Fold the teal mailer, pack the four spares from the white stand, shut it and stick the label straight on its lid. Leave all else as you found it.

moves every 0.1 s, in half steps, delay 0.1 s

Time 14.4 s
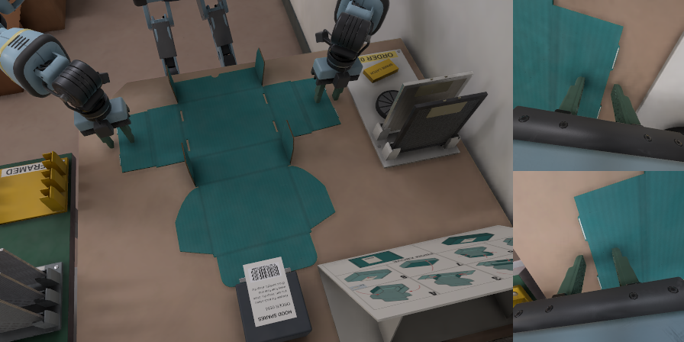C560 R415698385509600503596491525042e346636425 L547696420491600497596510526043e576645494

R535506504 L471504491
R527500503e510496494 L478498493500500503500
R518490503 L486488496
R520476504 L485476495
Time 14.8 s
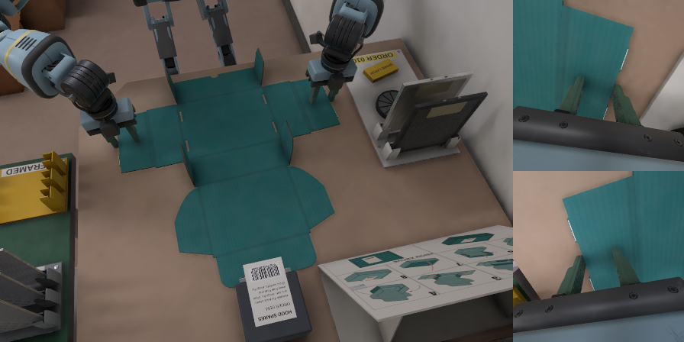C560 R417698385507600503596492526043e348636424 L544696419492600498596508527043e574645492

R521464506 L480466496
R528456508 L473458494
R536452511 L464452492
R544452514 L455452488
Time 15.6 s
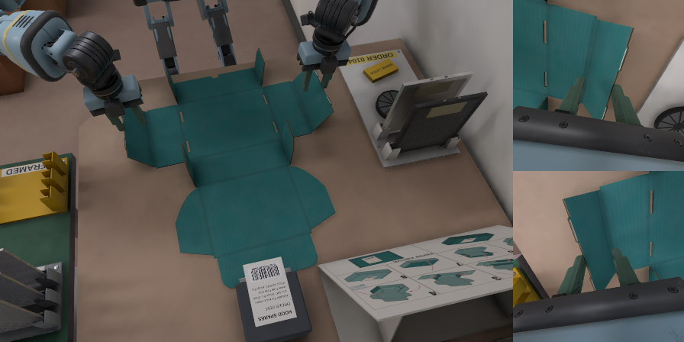C560 R426681387509600502596491526042e353630420 L536680416492600498596509527042e572640487

R468496493 L531496508
R454522490e466500516 L546522513e521502530
R455546488 L546546513e519508531
R467562489 L535564510
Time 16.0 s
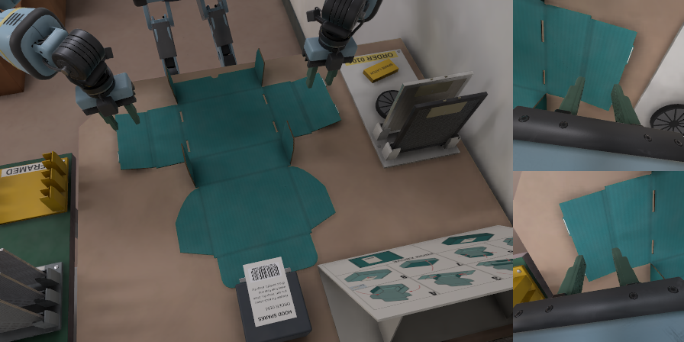C560 R421681386510599503596490526042e349630422 L541680418490599497596510526042e575639490

R482564494 L517564504
R503544500 L496542498
R520514504 L479512494
R527486506500500497500 L473486494498500504500
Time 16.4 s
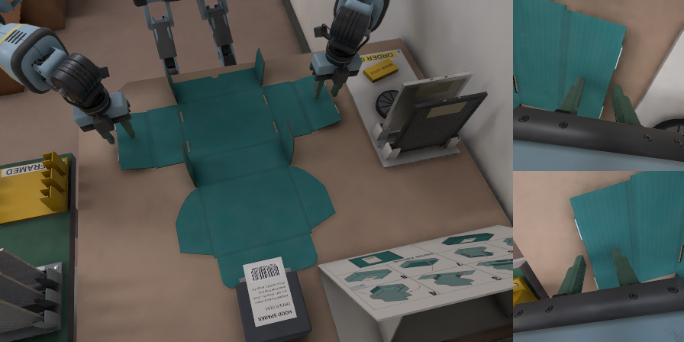C560 R417693385510599503596489526042e347634424 L545692419490599497596510526042e575644493

R526470509502500493500 L473472494499500508500
R535464510502498487500 L467466492498502513500
R540470513504498486500 L460470490496502514500
R542474511505500488500 L457474490496502514500
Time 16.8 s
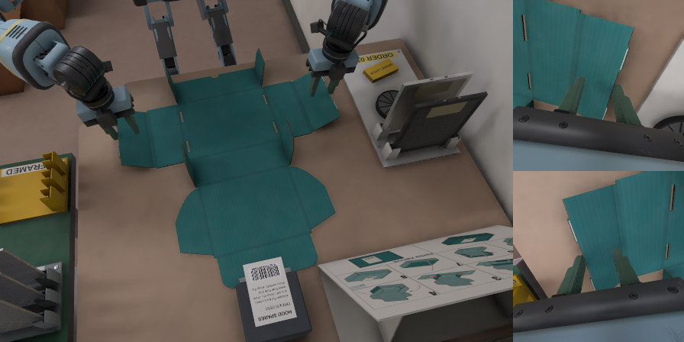C560 R421688386513599503596487526042e348633423 L542687418487599497595513527043e575642491

R536474511504500489500 L460478490496502511500
R522484507 L471486494
R510494502
L493502498500500503500
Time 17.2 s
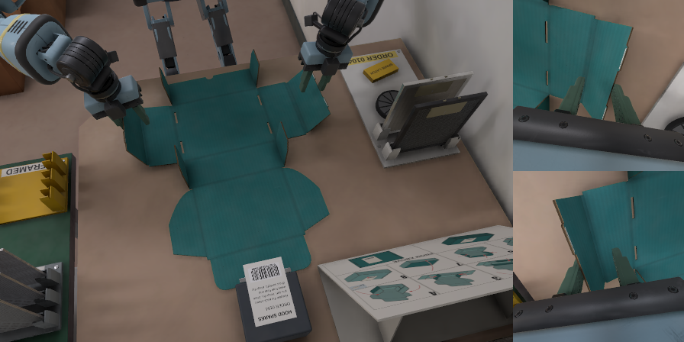C560 R428683388519598505594480526042e350633422 L535682416481598495595519526042e573642489

hold
R500500500502500499460 L496502498500500503460
R500502500502500499460 L496502498500500503460
R500502500500500500464 L494502500500500503462
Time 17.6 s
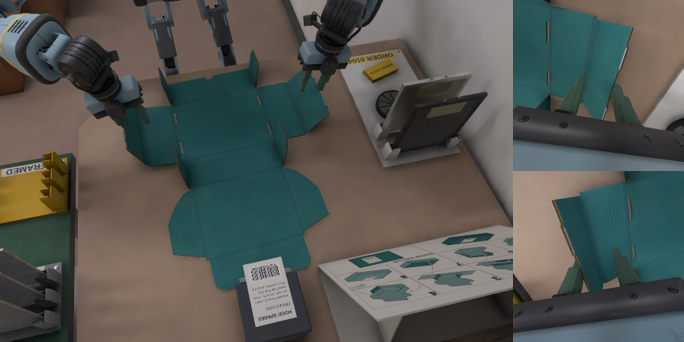C560 R428683388520598506594479526036e350633422 L535682416481598495595520526038e573642489

hold
hold
hold
R515500503 L492516499
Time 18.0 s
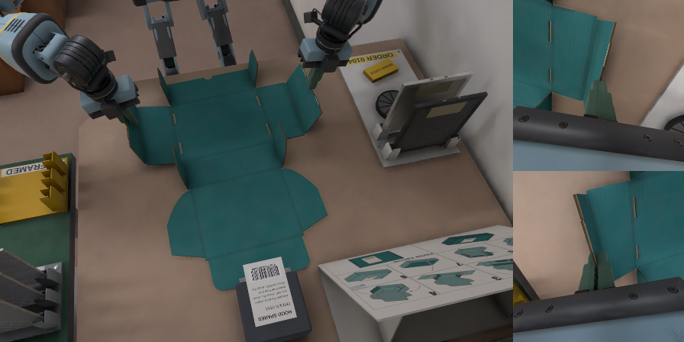C560 R426683388517598505595482526002e350632422 L535679416481598494594520526000e574641489

R506484498500500497500 L473500494503500497500
R500466494500500500500 L454480487503500492500
R510450496498500507500e518470487 L447458485504500489500
R528436505496500514500e541460477 L451438487504500486500e468458448
